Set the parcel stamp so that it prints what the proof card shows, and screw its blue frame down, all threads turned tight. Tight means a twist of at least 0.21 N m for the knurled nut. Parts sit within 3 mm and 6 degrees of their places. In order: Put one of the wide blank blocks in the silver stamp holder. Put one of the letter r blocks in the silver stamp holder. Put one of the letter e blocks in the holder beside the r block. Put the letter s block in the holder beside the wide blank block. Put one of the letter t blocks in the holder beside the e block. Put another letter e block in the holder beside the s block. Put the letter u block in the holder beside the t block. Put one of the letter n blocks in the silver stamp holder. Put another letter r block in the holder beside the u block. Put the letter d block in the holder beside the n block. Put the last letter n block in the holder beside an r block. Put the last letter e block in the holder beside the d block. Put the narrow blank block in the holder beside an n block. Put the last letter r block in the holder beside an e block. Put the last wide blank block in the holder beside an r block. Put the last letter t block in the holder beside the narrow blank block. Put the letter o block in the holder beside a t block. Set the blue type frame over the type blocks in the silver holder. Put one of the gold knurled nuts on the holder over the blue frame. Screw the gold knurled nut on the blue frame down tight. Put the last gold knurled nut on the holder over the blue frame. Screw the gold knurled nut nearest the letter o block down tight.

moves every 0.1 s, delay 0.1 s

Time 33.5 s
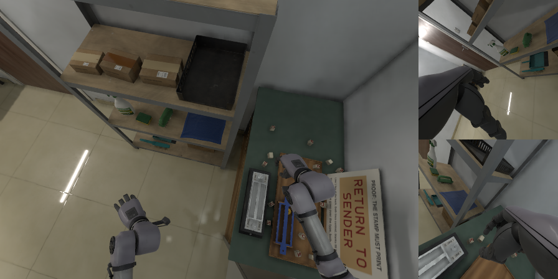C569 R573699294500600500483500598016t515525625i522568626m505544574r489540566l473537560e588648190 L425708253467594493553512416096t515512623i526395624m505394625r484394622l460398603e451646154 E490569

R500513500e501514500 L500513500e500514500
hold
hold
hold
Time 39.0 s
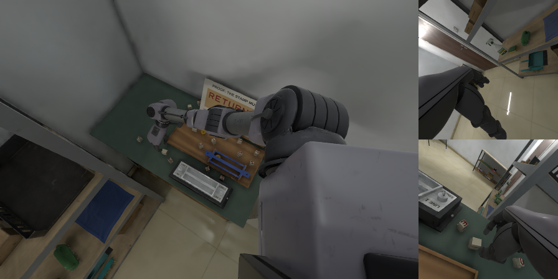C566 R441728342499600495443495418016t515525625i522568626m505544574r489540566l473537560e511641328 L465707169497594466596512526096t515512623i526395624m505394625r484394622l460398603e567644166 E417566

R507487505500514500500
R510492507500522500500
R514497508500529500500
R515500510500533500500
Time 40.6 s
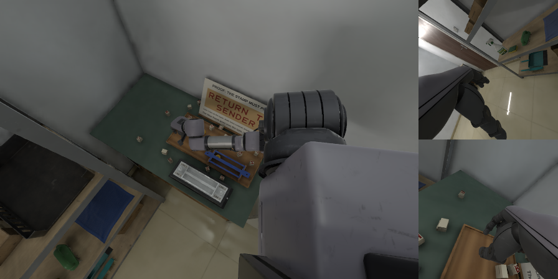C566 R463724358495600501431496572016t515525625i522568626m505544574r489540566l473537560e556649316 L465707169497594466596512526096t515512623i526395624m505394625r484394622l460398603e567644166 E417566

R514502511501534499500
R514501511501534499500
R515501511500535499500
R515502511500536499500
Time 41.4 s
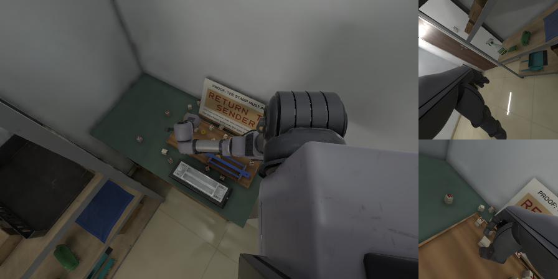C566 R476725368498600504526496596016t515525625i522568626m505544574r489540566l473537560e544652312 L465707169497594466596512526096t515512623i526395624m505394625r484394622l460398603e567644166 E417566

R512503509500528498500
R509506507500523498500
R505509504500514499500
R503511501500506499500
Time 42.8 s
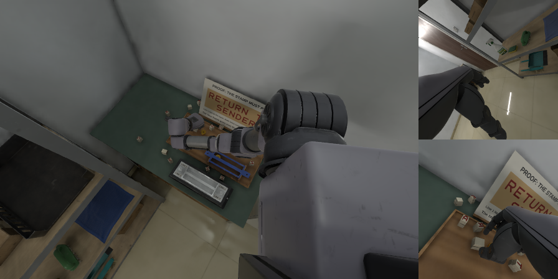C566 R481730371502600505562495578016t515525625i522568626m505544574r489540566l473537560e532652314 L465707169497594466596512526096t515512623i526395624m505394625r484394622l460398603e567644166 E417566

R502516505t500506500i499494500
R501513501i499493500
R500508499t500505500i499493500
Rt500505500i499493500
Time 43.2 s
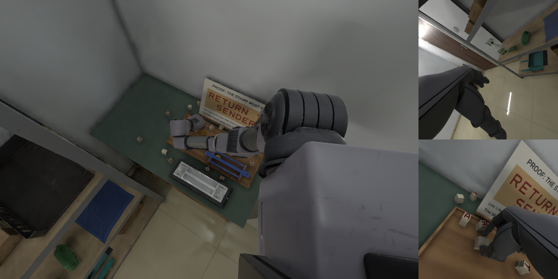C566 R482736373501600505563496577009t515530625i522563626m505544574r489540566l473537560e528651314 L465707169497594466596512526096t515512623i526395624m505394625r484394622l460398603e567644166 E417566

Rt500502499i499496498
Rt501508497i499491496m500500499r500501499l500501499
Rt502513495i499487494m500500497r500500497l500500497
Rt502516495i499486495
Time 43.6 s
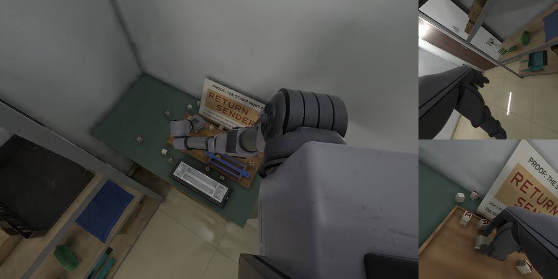C566 R482736373501600505563496577007t514530625i522560626m505544574r489540566l473537559e528651314 L465707169497594466596512526096t515512623i526395624m505394625r484394622l460398603e567644166 E417566

R500498501m500500497r500500497l500500497
R500492500t503514496m500500497r500500497l500500498
R501483499500499500500m500500497l500500498
R502473494499493500500m500500497r500500497l500500498
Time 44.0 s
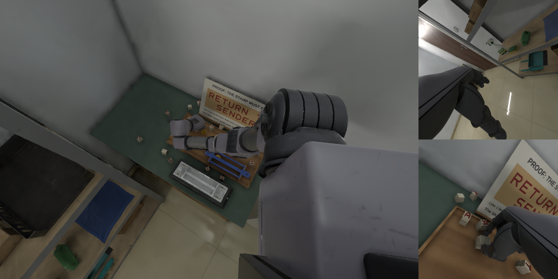C566 R482734373501600505563495578005t513532624i522560626m505544569r489540561l473537556e531651314 L465707169497594466596512526096t515512623i526395624m505394625r484394622l460398603e567644166 E417566

R503468487500486500500
R506474478500478500500m500500497r500501497l500501498
R507484470500471500500
R507492468500468500500
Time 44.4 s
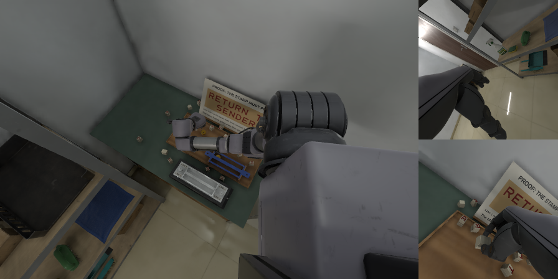C566 R484722366500600505541496591005t514532624i522559626m505544566r488541558l473538553e549652311 L465707169497594466596512526096t515512623i526395624m505394625r484394622l460398603e567644166 E417566

R507496467500467500500t504514496m500501497r500501498l500501498
R508497467500466500500
R508498467500467500500
R508498467500467500500r500501499l500501499
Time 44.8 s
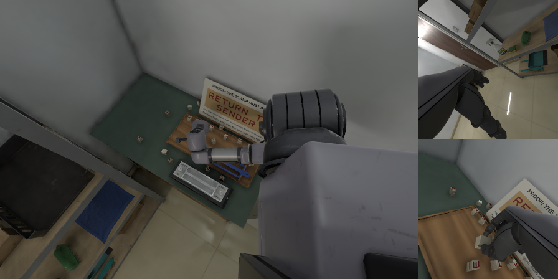C566 R487720353499600505500495600006t514532624i522560626m505545563r488542556l473539552e563650304 L465707169497594466596512527096t515512623i526395624m505394625r484394622l460398603e567644166 E417566

R507498467499467501500
R507498467499466501500
R508498468500466500500
R507498467500466500500
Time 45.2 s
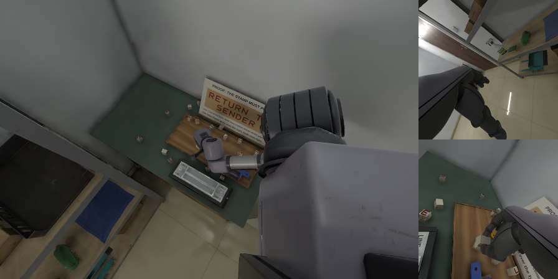C566 R490719339497600503452496588006t514532624i522560626m505545563r488543555l472540551e578645298 L465707169497594466596512527096t515512623i526395624m505394625r484394622l460398603e567644166 E417566

R507498467499467501500
R507498467499467501500
R508498468499467500500
R507498468499466500500
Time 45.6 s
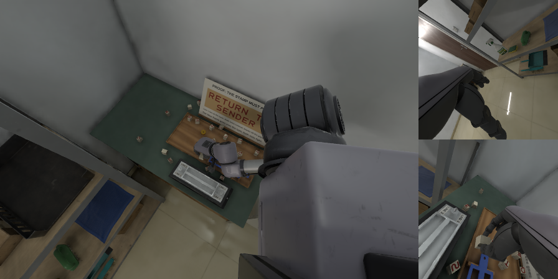C566 R493718325496600502416495554006t514532624i522560626m505545563r488543555l472540551e588639294 L465707169497594466596512527096t515512623i526395624m505394625r484394622l460398603e567644166 E417566

R507498468499466500500
R507498467499467500500
R507498467499467500500
R507498466499466500500
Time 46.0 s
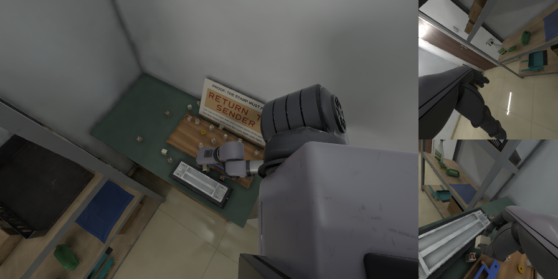C566 R496717312496600500400496508006t514532624i522560626m505545563r488543555l472540551e593636293 L465707169497594466596512526096t515512623i526395624m505394625r484394622l460398603e567644166 E417566

R507498467499466500500
R507498467498466500500
R506498468498467500500
R505499473499472500500
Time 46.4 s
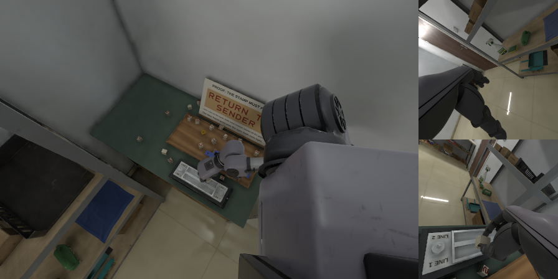C566 R500716297496600498408496460006t514532624i522560626m505545563r488543555l472540551e594635295 L465707169497594466596512526096t515512623i526395624m505394625r484394622l460398603e567644166 E417566

R504501478499478500500
R503506486499486499500
R501509494499493499500
R501506498
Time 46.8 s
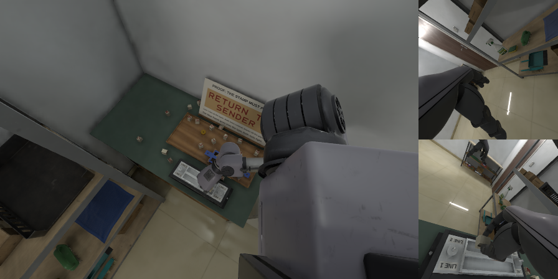C566 R502717288497600497426496433006t514532624i522560626m505545563r488543555l472540551e591637293 L465707169497594466596512526096t515512623i526395624m505394625r484394622l460398603e567644166 E417566

R500502500
hold
hold
hold
R500506500500501500500
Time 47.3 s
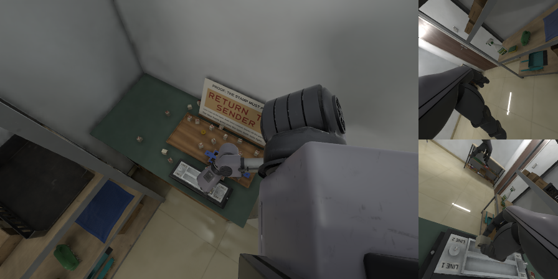C566 R502718287498600496428496431006t514532624i522560626m505545563r488543555l472540551e590638293 L465707169497594466596512526096t515512623i526395624m505394625r484394622l460398603e567644166 E417566

R501512499500501499500
R500514498500501499500
R500514499500501499500
R500512500
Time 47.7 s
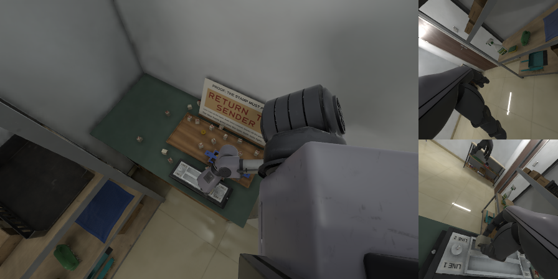C566 R502722287499600496427496432006t514532624i522560626m505545563r488543555l472540551e589639292 L465707169497594466596512526096t515512623i526395624m505394625r484394622l460398603e567644166 E417566

R500509500
R501507500
R502505499
hold
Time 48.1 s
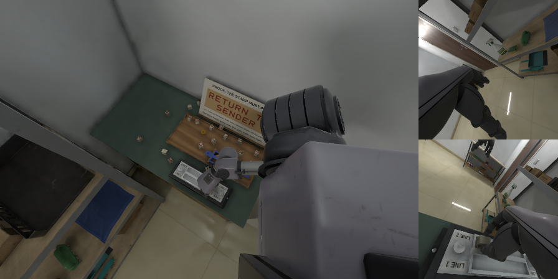C566 R502727287499600496426497432006t514532624i522560626m505545563r488543555l472540551e587640292 L465707169497594466596512526096t515512623i526395624m505394625r484394622l460398603e567644166 E417566

hold
Rt503511497i499489496
Rt501504499i500496499
R500501500t500499500i500501500
hold
Rt500499500i500501500
Rt500499500i500501500
Rt500497500i500503500
hold
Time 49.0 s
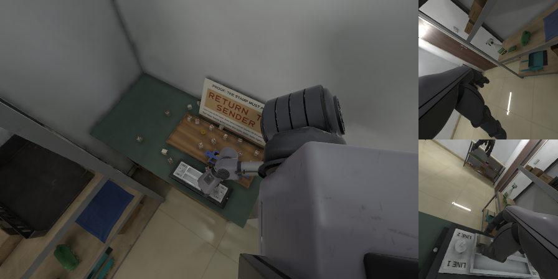C566 R502727287499600496426497432009t514530624i522562626m505545563r488543555l472540551e587640291 L465707169497594466596512526096t515512623i526395624m505394625r484394622l460398603e567644166 E417566

hold
Ri500502500m500499504r500499504l500499503
R500498500500501500500t501500500i500502500m500498507r500497506l501498505
R500491502t501498500i500504500m500498508r500497507l501497506
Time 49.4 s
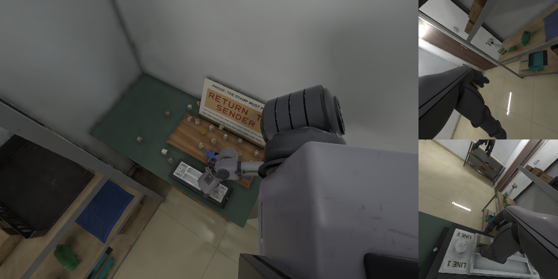C566 R502727287499600496426497432012t514527624i522564626m505544563r488542556l472540551e587640291 L465707169497594466596512526096t515512623i526395624m505394625r484394622l460398603e567644166 E417566

R499485506500502500500m500500506r500499506l500499505
R497487521500506500500t500498500m500501505r500500505l500500504
R494494536500511500500
R492498551500515500500
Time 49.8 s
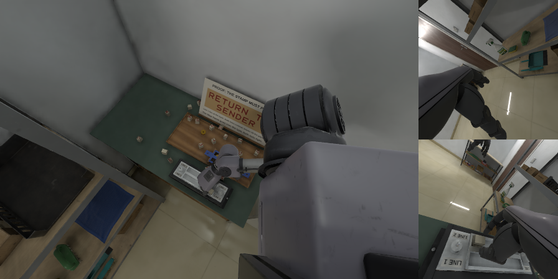C566 R502723291499600496423497436015t515526624i522568626m505543572r489540564l473537558e589639296 L465707169497594466596512526096t515512623i526395624m505394625r484394622l460398603e567644166 E417566

R491501558500518501500
R491502562500520501500
R491502562500520500500
R490502563501519500500
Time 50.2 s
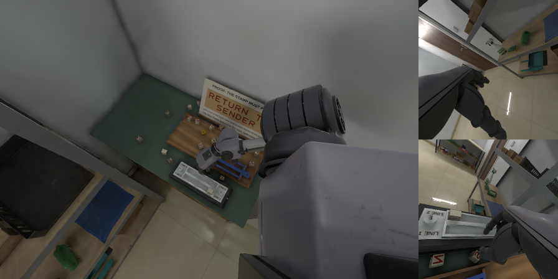C566 R498723315498600496410496458016t515525624i522568626m505544574r489540566l473538559e588633318 L465707169497594466596512526096t515512623i526395624m505394625r484394622l460398603e567644166 E417566

R489502563501519501500
R490502563501520501500
R490502564501520500500
R490502564501520500500
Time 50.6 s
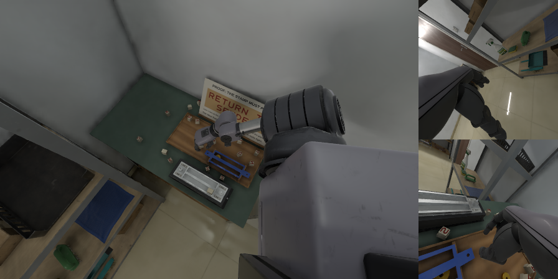C566 R493723342496600497401496485016t515525624i522568626m505544574r489540566l473538559e582628333 L465707169497594466596512526096t515512623i526395624m505394625r484394622l460398603e567644166 E417566

R490503563501520500500
R490503563502520500500
R490503560502519500500
R492505549501516500500
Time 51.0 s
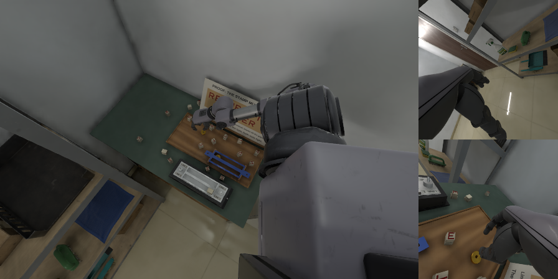C566 R488724369496600498401496514016t515525624i522568626m505544574r489540566l473538559e573627341 L465707169497594466596512526096t515512623i526395624m505394625r484394622l460398603e567644166 E417566

R495508538501512500500
R498512521501507500500
R499513508
R500509500
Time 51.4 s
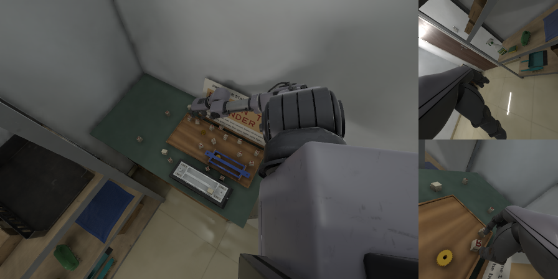C566 R486726385495600499405496532016t515525624i522568626m505544574r489540566l473538559e565630343 L465707170497594466596512526096t515512623i526395624m505394625r484394622l460398603e567644166 E417566

R500504499
hold
hold
hold
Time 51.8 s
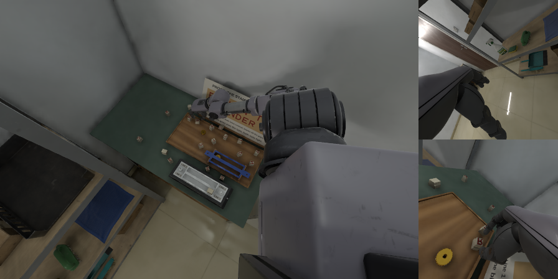C566 R486729386495600500405496532016t515525624i522568626m505544574r489540566l473538559e564632342 L465707169497594466596512526096t515512623i526395624m505394625r484394622l460398603e567644166 E417566

R497507501
R495514501500501500500t500501501i500497500
R495516500t500504501i499494500
R499514500t500505500
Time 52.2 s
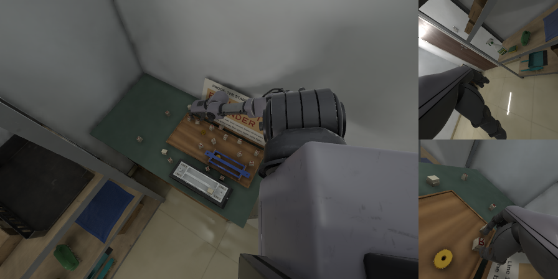C566 R484733386495600500406495533015t515526624i522567626m505544574r489540566l473538559e561634340 L465707169497594466596513526096t515512623i526395624m505394625r484394622l460398603e567644166 E417566

R500508501t500506500i499494500
R500502500t500506500i499494500
Rt500505500i499494500
Rt501503499i500496499
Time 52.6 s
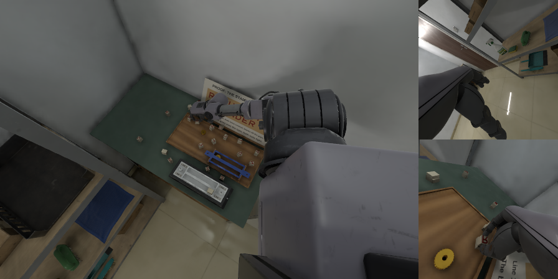C566 R484735386495600500406495533007t514531625i522561627m505544574r489540566l473538559e558636339 L465707169497594466596512526096t515512623i526395624m505394625r484394622l460398603e567644166 E417566

Rt501508497i499491496m500500498r500500498l500500499
Rt502514495i499486494m500500497r500500497l500500497
R500499500t502515495i499486494m500500497
R500491500t503516495i499486494m500500497r500500497
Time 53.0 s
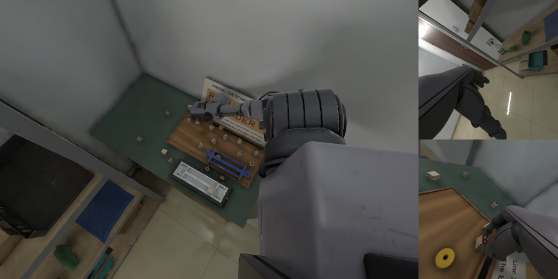C566 R484735386495600500406496533005t514532624i522559626m505544572r489540564l473538557e558636339 L465707169497594466596512526096t515512623i526395624m505394625r484394622l460398603e567644166 E417566

R501482499500499500500m500500497r500500497l500500498
R503471492500497500500m500500497l500500498
R504465481500493500500m500500497r500500497l500500498
R509473463500487500500m500500497l500501498
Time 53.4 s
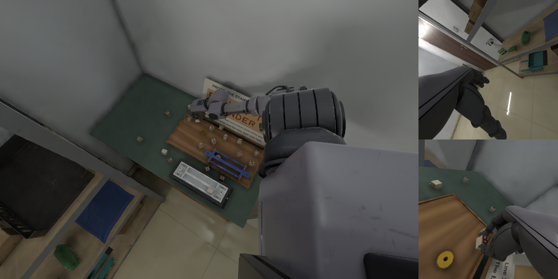C566 R485726383496600500405496530005t514532624i522560625m505544568r489540560l473538555e564632341 L465707169497594466596512526096t515512623i526395624m505394625r484394622l460398603e567644166 E417566

R512484448500483501500m500500497r500501497l500501498
R514492440499480501500
R515495437499479500500m500500497r500501498l500501498
R515495439499479500500
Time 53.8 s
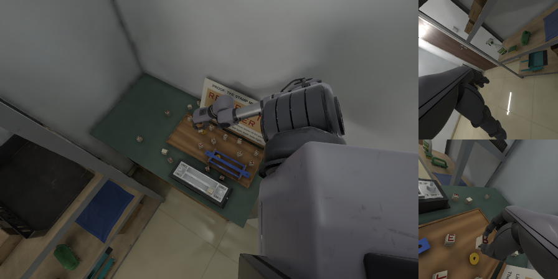C566 R490719361495600500400495504005t514532624i522560625m505544565r488541557l473539553e577624343 L465707169497594466596512526096t515512623i526395624m505394625r484394622l460398603e567644166 E417566

R515495439499479500500
R515496438499478500500i499485495m500501499r500502499l500501499
R515496438499478500500
R515495439499479500500
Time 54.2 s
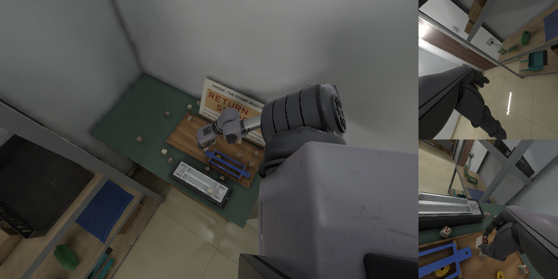C566 R497718335496600498404496473005t514532624i522560625m505544563r488542556l472540551e586623336 L465707169497594466596512527096t515512623i526395624m505394625r484394622l460398603e567644166 E417566

R515495439499479500500
R514496439499479500500
R513496440499479500500
R511497449499482499500
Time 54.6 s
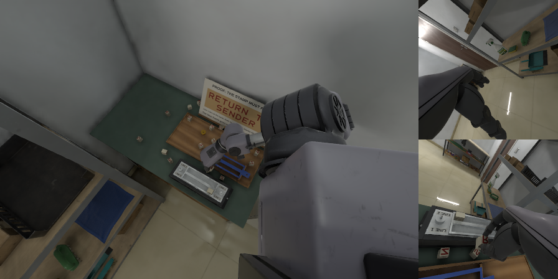C566 R504716309497600497416496446005t514532624i522560626m505545563r488543556l472540551e593627322 L465707169497594466596512527096t515512623i526395624m505394625r484394622l460398603e567644166 E417566

R509499459499486499500
R505504475499491500500
R502509489
R500507498t505515495
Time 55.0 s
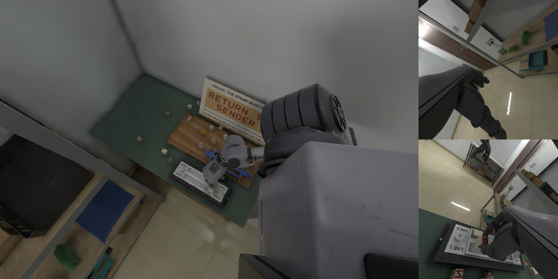C566 R507717295497600497427496432005t514532624i522560626m505545563r488543556l472540551e595632305 L465707169497594466596512526096t515512623i526395624m505394625r484394622l460398603e567644166 E417566

hold
hold
hold
hold
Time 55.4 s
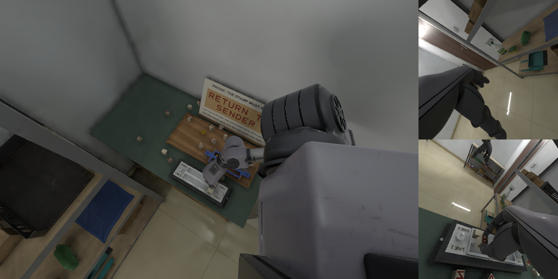C566 R507717295498600496427496432005t515532624i522560626m505545563r488543556l472540551e595632305 L465707169497594466596512526096t515512623i526395624m505394625r484394622l460398603e567644166 E417566

R500506500499501500500t503514496
R501512500499502500500
R501514500499503500500
R500513500500503500500
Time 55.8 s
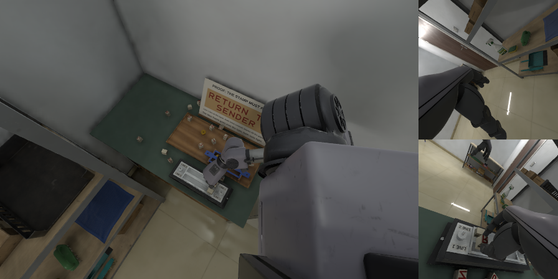C566 R507721294498600495425495434006t515532624i522560626m505545563r488543556l472540551e593634304 L465707169497594466596512526096t515512623i526395624m505394625r484394622l460398603e567644166 E417566

R500511500
R501509500
R501507501
R501505500
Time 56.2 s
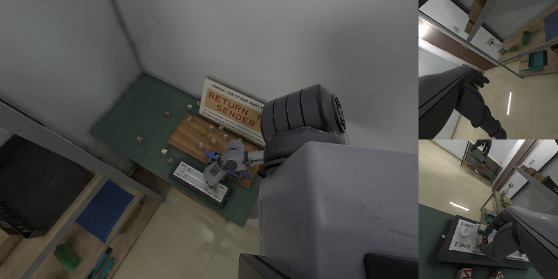C566 R507725295498600495424495435006t515532624i522560626m505545563r488543556l472540551e592635303 L465707169497594466596512526096t515512623i526395624m505394625r484394622l460398603e567644166 E417566

R501503500
hold
hold
R502500501t501507498i499492497
R502499502t500501500i500499500
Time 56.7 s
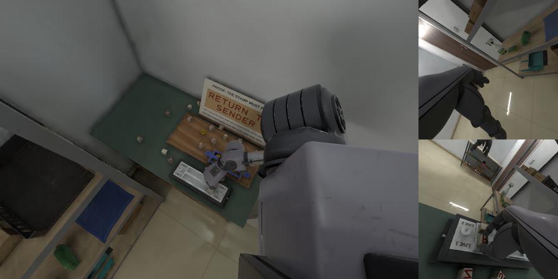C566 R508726295497600495424495435006t515532624i522560626m505545563r488543556l472540551e592635302 L465707169497594466596512526096t515512623i526395624m505394625r484394622l460398603e567644166 E417566

Rt500499500i500501500
hold
Rt501499500i500500499
Rt501498500
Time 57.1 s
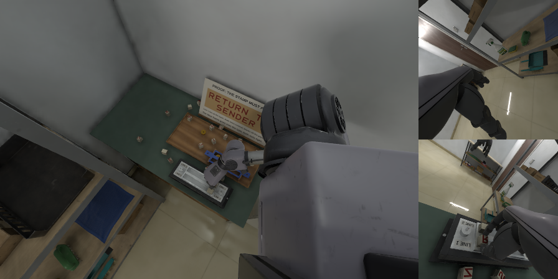C566 R508726295498600495424495435008t515531624i522562626m505545563r488543556l472540551e592635303 L465707169497594466596512526096t515512623i526395624m505394625r484394622l460398603e567644166 E417566

Rt500496500i500503500
Rt500497500
Ri500503500
R500499500i500502500m500499502r500499502l500499502
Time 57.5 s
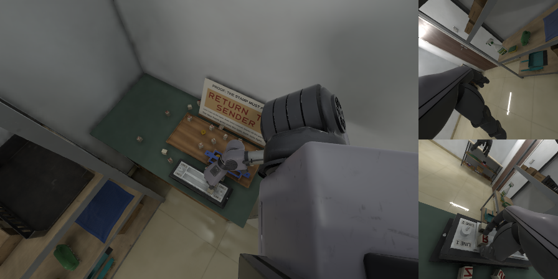C566 R508726295498600495425495435013t515527624i522565626m505545563r488543556l472540551e592635303 L465707169497594466596512526096t515512623i526395624m505394625r484394622l460398603e567644166 E417566

R499492500499501500500t500498500i500503500m500499506r500499505l500499504
R497484500499503500500m500500507r500499505l500499504
R490481505500509500500t500498500m500500506r500499505l500499505
R483483509500517500500m500500506r500499505l500499504
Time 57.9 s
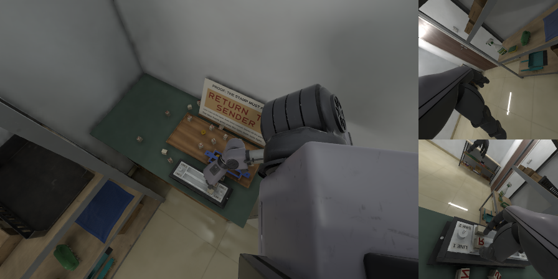C566 R507721295497600495422495437015t515526624i522568626m505544569r488542560l473539554e593634304 L465707169497594466596512526096t515512623i526395624m505394625r484394622l460398603e567644166 E417566

R474489514500526500500t500499500r500499504l500499504
R470497517500531500500m500500503r500499503
R467500518501533500500r500499502
R466500519501533500500m500500501
